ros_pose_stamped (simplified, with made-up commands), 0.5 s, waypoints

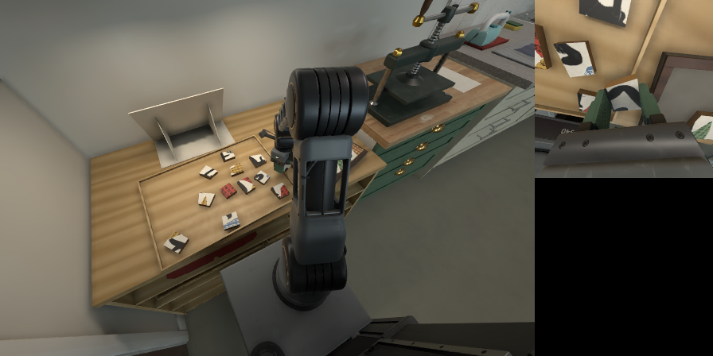R 424 -147 64, 0 1 -100, 52 -85 0, 44. Base. Head -27 54. Camera 5 133 666, 52 -27 -81, -46 -89 0
pose: {position: {x: 0.4237, y: -0.1474, z: 0.0642}, orientation: {x: -0.962, y: -0.271, z: -0.003, w: 0.003}}
gripper: {position: 0.0444}
base: {forward: 0.0000, left: 0.0000, turn_left: 0.000}
head: {pan: -0.476, tilt: 0.943}

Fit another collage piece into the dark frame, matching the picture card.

pose: {position: {x: 0.3944, y: -0.2653, z: 0.0636}, orientation: {x: -0.986, y: -0.168, z: -0.001, w: 0.001}}
gripper: {position: 0.0419}
